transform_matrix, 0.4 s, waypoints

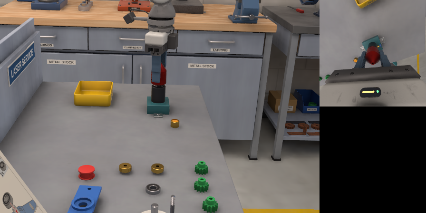R 625 -317 99, -1 0 -100, -66 -75 1, 39. Camera 1102 703 453, -40 -84 -37, -91 42 4
matrix: 0.755 -0.656 -0.007 0.625 -0.656 -0.755 0.000 -0.317 -0.005 0.005 -1.000 0.099; gripper: 0.039

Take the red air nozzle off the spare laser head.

matrix: 0.752 -0.659 -0.006 0.629 -0.659 -0.752 -0.001 -0.317 -0.004 0.004 -1.000 0.156; gripper: 0.030
